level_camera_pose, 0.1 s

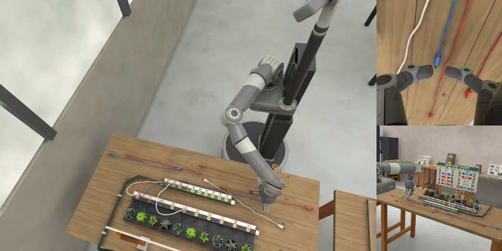R 306 1483 339, -1 100 -1, 9 1 100, 20, tips 0 -23 158, 30 125 157, 0 20 160, -30 123 158. Base. Camera 1547, -8 86 50, 100 9 0
R576871335499600499509501600020t500500500i500500500m500500500r500500500 B500500500

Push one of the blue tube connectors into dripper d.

R577874335500600500511500599019i500500499r500501499
